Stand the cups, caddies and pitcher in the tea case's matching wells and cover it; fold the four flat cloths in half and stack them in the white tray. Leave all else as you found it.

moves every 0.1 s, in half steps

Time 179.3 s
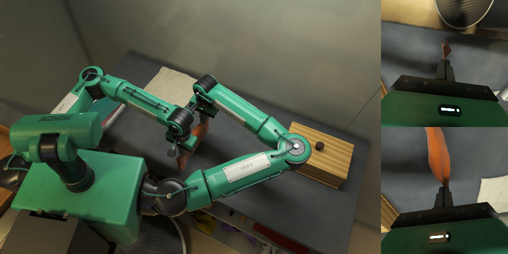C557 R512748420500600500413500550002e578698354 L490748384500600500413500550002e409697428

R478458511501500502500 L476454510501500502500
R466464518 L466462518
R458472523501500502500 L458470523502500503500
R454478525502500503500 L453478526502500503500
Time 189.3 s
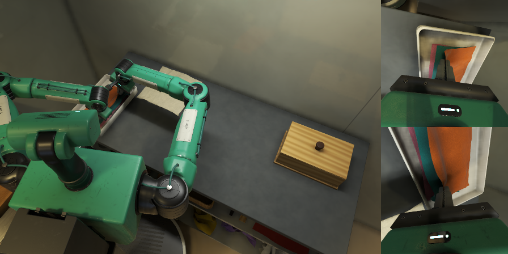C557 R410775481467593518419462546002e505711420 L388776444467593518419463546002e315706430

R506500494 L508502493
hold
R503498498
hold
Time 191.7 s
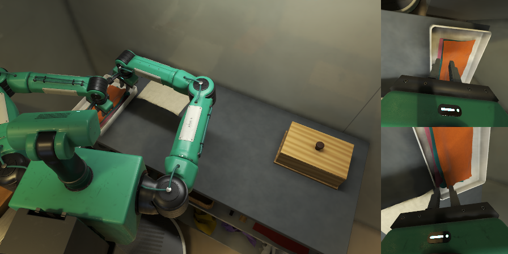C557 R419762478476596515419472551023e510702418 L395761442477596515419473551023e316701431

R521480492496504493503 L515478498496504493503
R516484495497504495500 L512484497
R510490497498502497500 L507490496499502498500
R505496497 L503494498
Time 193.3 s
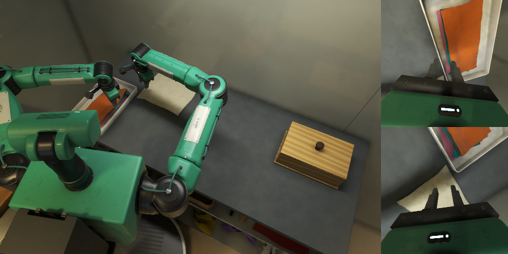C557 R444759481490599513442484580033e520697415 L408759456491599512442485580035e321701433

R556502504495528496500 L531502540496528498500
R555502502495530496503 L532502542498530497500
R554504500496530498500e520492490 L532504542498530497500
R554506500496530498500e520496490 L534506541496530498503
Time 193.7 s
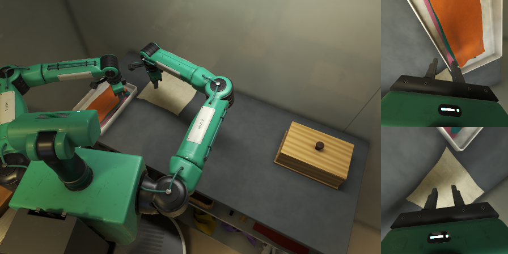C557 R456760482495599511461488591036e525695412 L415760466495599510461489592038e327703435

R551504500496530498500 L535508542497530499500
R548506499496530500503 L535508542499528498500
R546506498496528500500 L536506541499528498500
R546506498496528498500 L536506541497530499500e544504511
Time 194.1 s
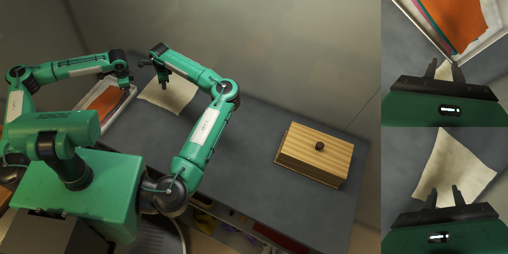C557 R467762482498600508483492598039e530696410 L423762476498600508483492598038e336705438

R545506497496530498500 L539506542497530499500
R543508498496532500500 L540506544497530499503
R543510498496530500500 L541510541497530499500
R540510497497528499503 L541510541497530499500
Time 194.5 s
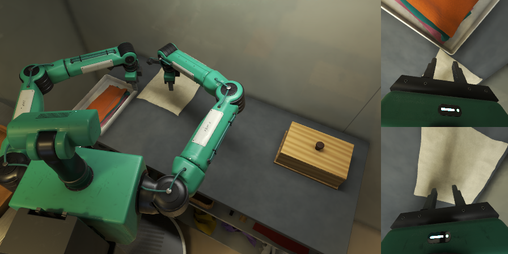C557 R477764482500600505506495600040e534696408 L432764486500600505506495600041e347706440

R537512496497530499500 L543512542497530499500
R537516496496530500500 L545518541498530501500
R537524496497530502500 L548524541500530500500
R537528496498530501500 L548526541500530500500
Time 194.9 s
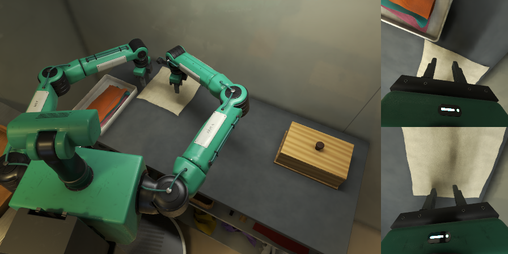C557 R485769482500600502530498595042e538698405 L442769495501600502529498596041e363710441

R533528497498526501500 L546528538500526500500
R528524497498524501500 L543528533500524500500
R523522496497520499500 L536522525500520500500
R517518497497516499500 L527516519500516500500
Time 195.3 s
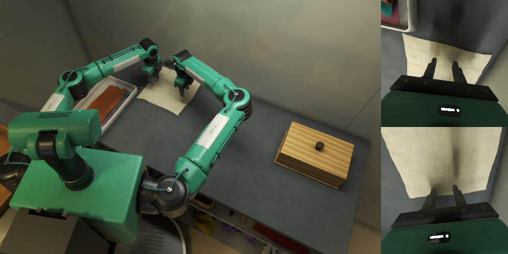C557 R491775481500600500546500589042e541701404 L451775502500600500545500589041e381714439

R508510498500510500500 L517510513500510500500
R503504498500506500500 L509506507501506502500
R502500499
L498498497502500499500
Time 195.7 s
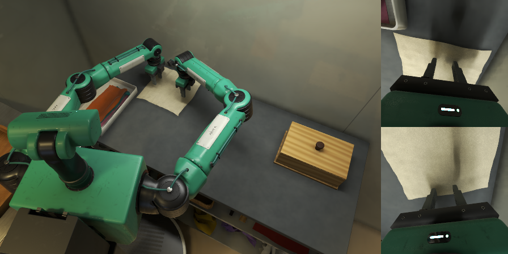C557 R493777482500600500549500587042e542702404 L453777504499600500549501587041e389715437

hold
hold
hold
hold
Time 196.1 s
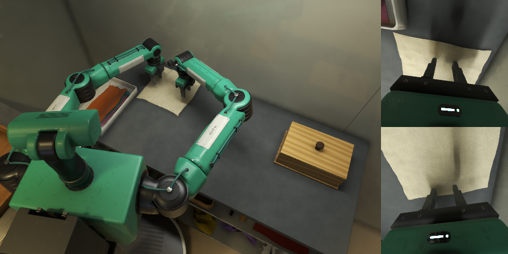C557 R493777482500600500549500587042e541702404 L453777504500600500549500587041e388715437

R496498498 L495496499
R495498499
L493498497
hold
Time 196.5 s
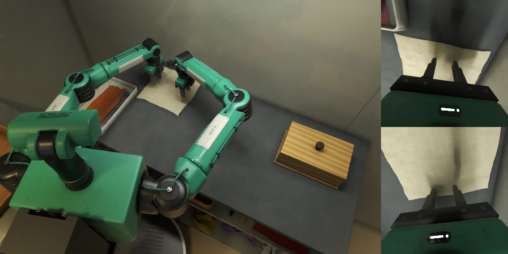C557 R492777482500600500549500587042e541702404 L453777504500600500549500587041e387715437

hold
hold
hold
R497502499 L498502497
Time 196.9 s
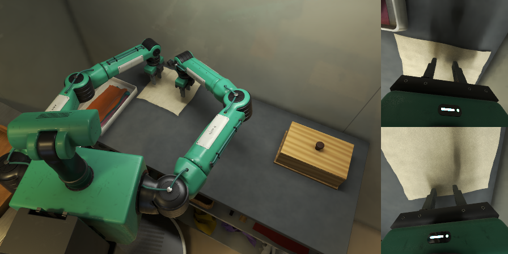C557 R492777482500600500549500587042e541702404 L453777504500600500549500587041e387715437

R497506499 L498506497
R496510498 L496508498
R498512497 L496510498
R499514498 L496514498
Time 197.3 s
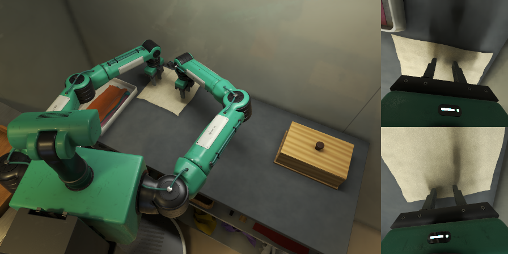C557 R492780482500600500549500587042e541704404 L453779504500600500549500587041e388716437

R497514499 L498516497
R497514499 L497514495
R499512498 L495512496
R499510498 L496510498
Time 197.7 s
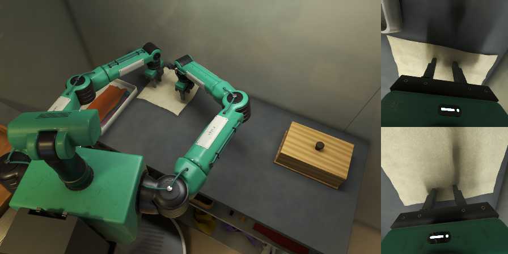C557 R492783482500600500549500587042e540706405 L452783504500600500549500587041e388718437

R499506498 L498506497
R499504498 L498506497
hold
hold
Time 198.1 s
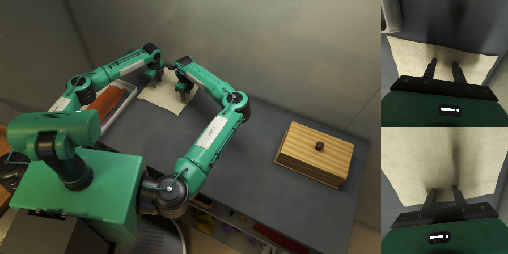C557 R492784482500600500549500587042e540706405 L452783504500600500549500587041e388718437

R497502499500500500494 L498506497500500500495
L498504497
L499504498
hold
